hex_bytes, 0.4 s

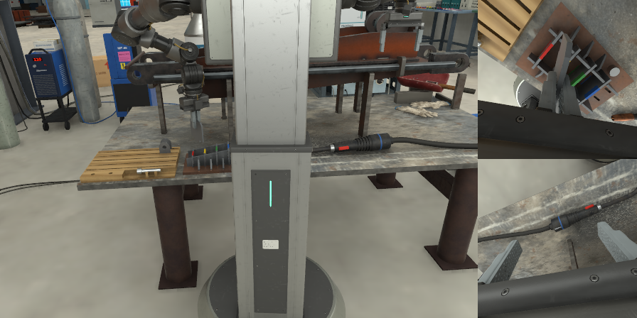R 568 215 1363, 0 100 0, -100 0 8, 110. L -193 504 1427, 0 100 0, 86 0 52, 6. Base. Camera 678, -1 42 91, 100 4 0

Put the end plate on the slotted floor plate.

800800800800800800000563C958088057FDBA8FFF800800800
